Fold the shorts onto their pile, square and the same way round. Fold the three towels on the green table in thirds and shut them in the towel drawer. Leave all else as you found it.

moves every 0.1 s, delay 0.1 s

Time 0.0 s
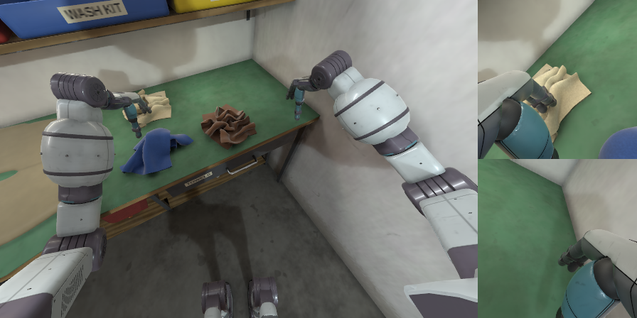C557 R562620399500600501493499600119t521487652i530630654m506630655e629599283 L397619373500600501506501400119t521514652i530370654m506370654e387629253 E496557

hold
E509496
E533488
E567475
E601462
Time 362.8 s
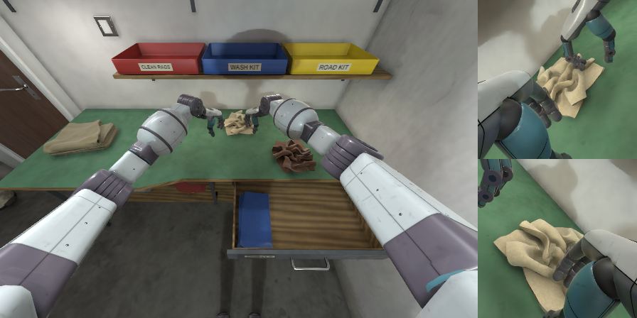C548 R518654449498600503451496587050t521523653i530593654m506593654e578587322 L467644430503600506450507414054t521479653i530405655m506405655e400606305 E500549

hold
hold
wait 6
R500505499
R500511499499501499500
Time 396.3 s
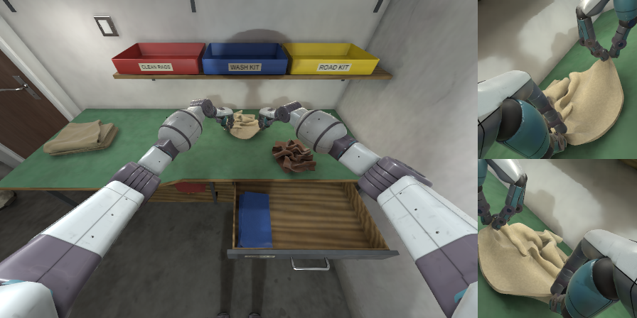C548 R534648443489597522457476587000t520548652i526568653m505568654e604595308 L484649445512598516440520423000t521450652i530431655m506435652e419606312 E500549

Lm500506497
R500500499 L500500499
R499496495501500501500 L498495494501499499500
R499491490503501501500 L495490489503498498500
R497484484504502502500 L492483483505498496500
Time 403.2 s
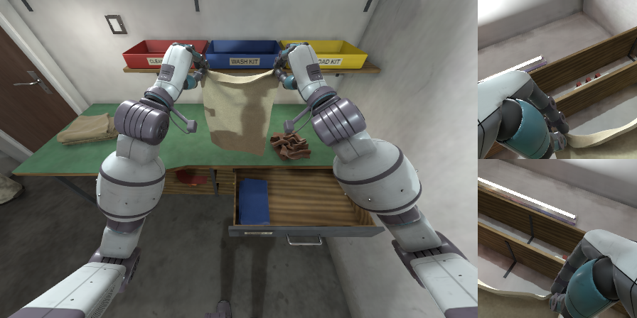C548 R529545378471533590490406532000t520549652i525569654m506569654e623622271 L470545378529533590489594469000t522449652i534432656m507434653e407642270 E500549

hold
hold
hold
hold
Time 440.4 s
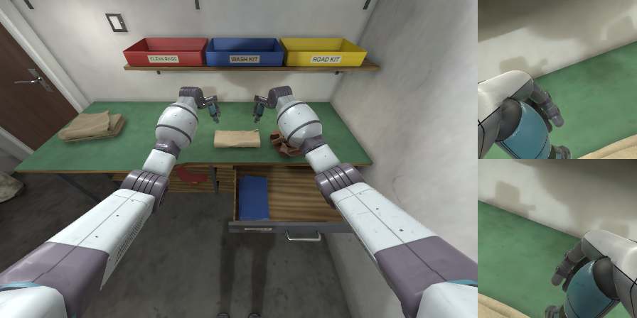C548 R524636450473596509500491600032t521532653i530584654m506584654e576607312 L467636450528596509500509400032t521468653i530416655m506415654e426611310 E500549

Rt500497500i500502500m500503500
R500500499500498499500t500494500i500506500m500506500 L499500500501500501500
R500501498501494498500t500491500i500509500m500509500 L498499499
R500500497501491497500t500489500i500511500m500511500 L496498497
R500500496501489496500t500490500i500510500m500510500 L495497496501500500500
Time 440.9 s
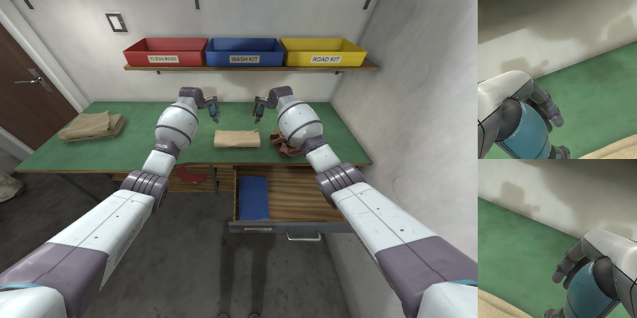C548 R524636449474596508494490599046t521525653i530591654m506591654e577606312 L466636450527596509500510400032t521468653i530416655m506415654e426611310 E500549

R500500496502489496500 L495498496
R500501496502488496500 L494499495501500501500
R500502496501488495500 L494498495
R500501495501488495500 L494498495
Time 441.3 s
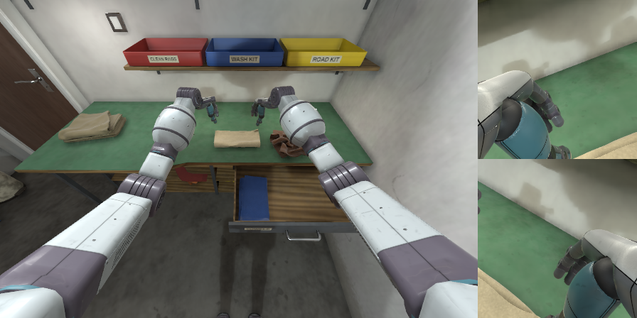C548 R524636448479598507477488597062t521517653i530599654m506599654e579605312 L464635448526596511500511401032t521468653i530416655m506415654e424613308 E500549

R499502495501488496500 L495497496501500500500
R499502495502488496500 L495497495501500501500
R499502495502489496500 L495498495
R499502495501489496500 L494498495501500501500
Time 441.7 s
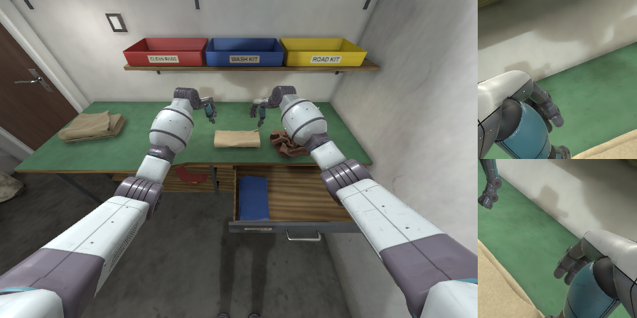C548 R524637446486599506459488591062t521517653i530599654m506599654e580603313 L462633446525596512500512401032t521468653i530416655m506415654e421615306 E500549

R499503495501488495500 L494499495
R499503495501488495500 L493499494
R500502495501488496500 L494498494501500500500
R500502494501488496500 L494498494
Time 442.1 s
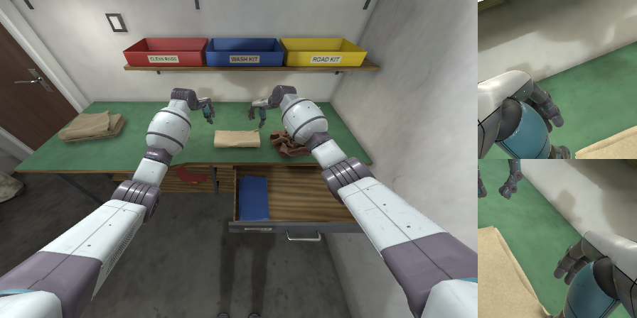C548 R524639443492599506444490582062t521517653i530599654m506599654e581602313 L459633444524596513500514401032t521468653i530416655m506415654e419616304 E500549

R500503494501488498500 L495498494501500501500e491502495
R500503494501488499500 L494498494
R501502495500488500500 L494499495501500501500
R501504494499487501500 L494499495
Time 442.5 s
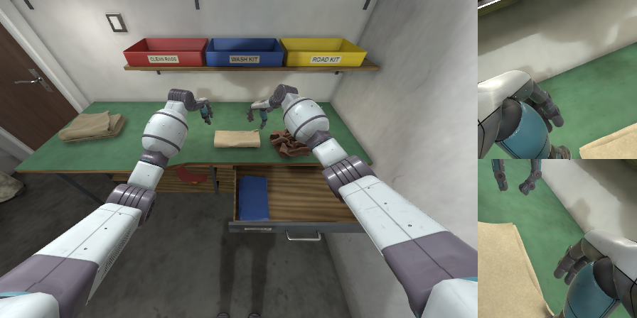C548 R524640441494600507430491570062t521517653i530599654m506599654e581601314 L456632441523596515500515401032t521468653i530416655m506415654e415618302 E500549

R500504494499487501500 L494498495501500500500
R500504495500487500500 L494497494501500500500
R500503495500487500500 L495498493501500501500
R500503494500488501500 L494498494501500501500
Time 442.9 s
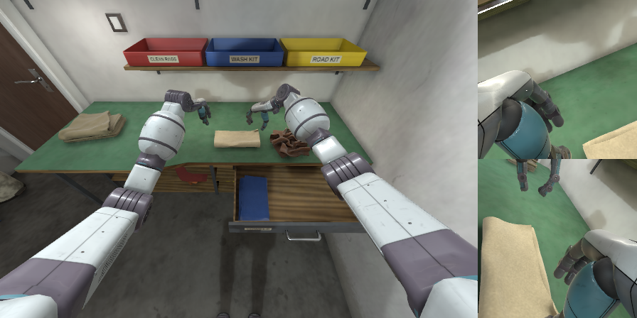C548 R524641438492600505417491555062t521517653i530599654m506599654e580599315 L454631439523596516500517401032t521468653i530416655m506415654e413620299 E500549

R500505494500488501500 L494498494
R501506493500487500500 L493499493501500500500
R501506494499487500500 L493499492502500500500
R500506494499488500500 L493499491
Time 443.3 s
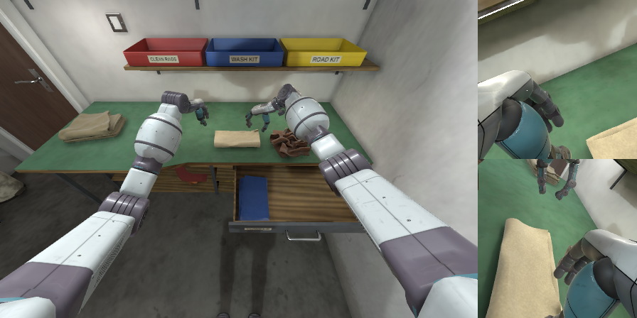C548 R524643436491599504408490539062t521517653i530599654m506599654e578597317 L451630436522596518500519402032t521468653i530416655m506415654e410621296 E500549

R499507494500488500500 L492498491501500501500
R500508494500487500500 L492499490501500501500
R501509495500487500500 L492500488501500501500
R501509495500488500500 L491500486501500500500
